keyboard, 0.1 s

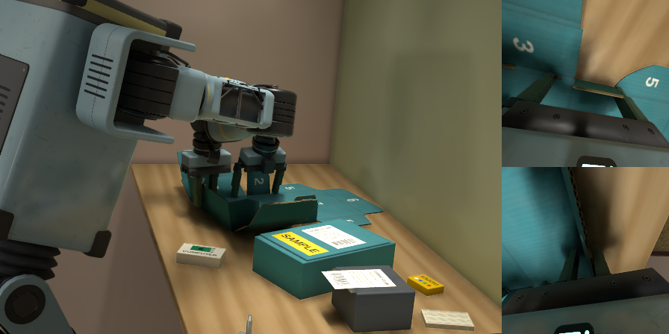R -72 614 1872, 1 100 1, -88 1 -47, 26. L 52 627 2020, -12 97 22, 89 0 46, 110. Base. Camera 1444, 2 27 96, 100 -7 0

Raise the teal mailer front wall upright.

R> x1
